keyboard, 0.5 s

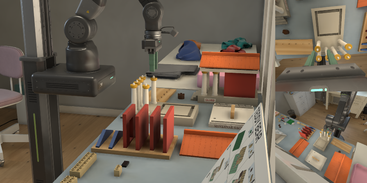R 61 328 1560, 1 100 0, -26 1 -97, 39. Base. Camera 521, 0 27 96, 100 1 0

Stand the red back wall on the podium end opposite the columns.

> a3 r8 s111 e27 x3
